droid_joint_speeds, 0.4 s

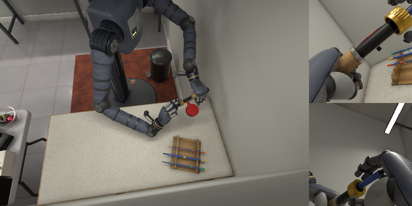R joints 0 37 -6 80 3 76 51, 481 -289 245, 61 77 18, -15 -11 98, 37, tips 15 21 124, 24 73 125, 6 73 125, -10 40 65, -22 39 59. L joints 64 5 -85 80 13 -30 59, 580 -221 183, 32 -44 -84, -58 61 -54, 0, tips 14 -61 112, 21 -41 67, 4 -39 65, -10 -35 63, -20 -30 57. Torso joints 750. Base. Camera 495 -699 1032, -15 42 -90, 93 36 2

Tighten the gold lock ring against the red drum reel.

[0.69, 0.17, -0.13, -0.52, -0.95, 0.98, -0.92, 0.61, 0.000, 0.000, 0.000, 0.000, 0.000, 0.000, 0.000, 0.000, 0.000, 0.000, 0.003, 0.003, 0.000, 0.000, 0.000, 0.42, -0.05, -0.32, -0.04, 0.92, -0.18, -0.21, 1.00, 0.000, 0.000, 0.000, 0.000, 0.000, 0.000, 0.000, 0.000, 0.000, 0.000, 0.000, 0.000, 0.000, 0.000, 0.000, 0.000, 0.000, 0.000, 0.000]
